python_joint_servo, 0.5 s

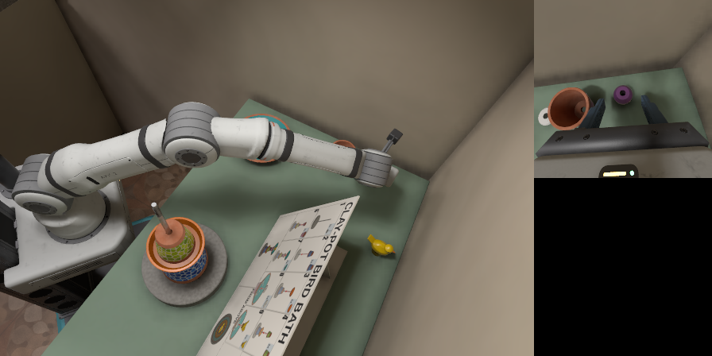R joints 22 56 56 -141 -53 -77, 827 -195 55, 49 34 -80, 57 -82 0, 65. Torso joints 353. Base. Camera 341 -541 859, 22 45 -86, 92 -39 3
arm.servo_j([0.392, 0.979, 0.969, -2.461, -0.933, -1.340])
arm.gripper.move(0.065)
torso.move(0.353)
base.move(0.000, 0.000, 0.000)

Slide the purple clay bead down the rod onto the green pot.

arm.servo_j([0.375, 1.023, 0.932, -2.460, -0.916, -1.329])
